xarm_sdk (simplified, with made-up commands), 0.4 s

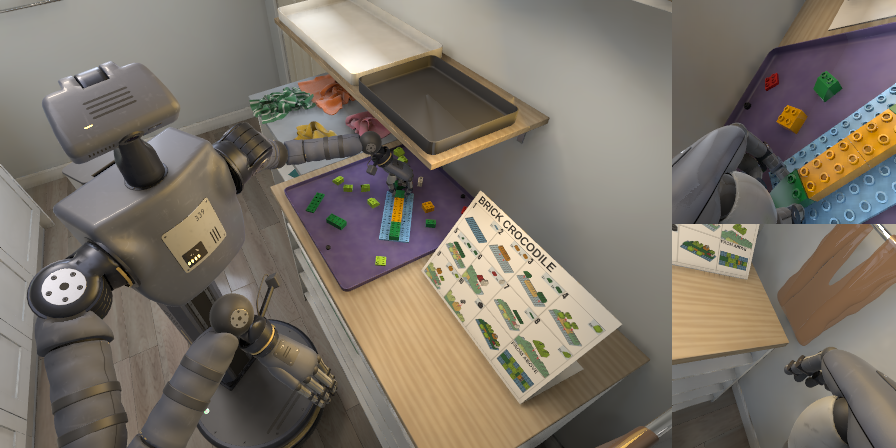R 419 -75 204, 0 0 -100, 99 15 0, 96, tips 15 -12 123, 21 106 124, 4 106 125, -13 107 122, -28 104 102. L 288 649 35, 0 1 -100, -94 -35 0, 14, tips 15 -26 124, 15 -66 125, 7 -45 62, -10 -42 56, -22 -42 51. Base. Camera 676 -266 976, -40 54 -74, 85 53 -7
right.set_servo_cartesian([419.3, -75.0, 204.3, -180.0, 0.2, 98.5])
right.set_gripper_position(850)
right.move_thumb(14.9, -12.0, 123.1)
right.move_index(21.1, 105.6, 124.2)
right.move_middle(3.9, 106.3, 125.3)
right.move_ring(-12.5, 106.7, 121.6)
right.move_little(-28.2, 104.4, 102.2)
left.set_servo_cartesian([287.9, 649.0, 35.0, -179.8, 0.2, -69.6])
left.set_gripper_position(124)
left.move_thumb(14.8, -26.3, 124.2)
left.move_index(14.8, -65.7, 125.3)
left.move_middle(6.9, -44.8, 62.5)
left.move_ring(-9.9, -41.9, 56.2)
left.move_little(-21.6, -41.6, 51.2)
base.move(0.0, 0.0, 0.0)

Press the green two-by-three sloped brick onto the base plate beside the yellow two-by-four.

right.set_servo_cartesian([419.5, -75.0, 204.2, -180.0, 0.2, 98.5])
left.set_servo_cartesian([286.3, 648.1, 34.8, -179.9, 0.1, -69.7])
left.set_gripper_position(0)
left.move_thumb(19.8, -64.9, 106.4)
left.move_index(22.5, -28.0, 106.3)
left.move_middle(6.9, -44.8, 62.4)
left.move_ring(-10.4, -41.4, 56.7)
left.move_little(-21.3, -41.6, 51.1)
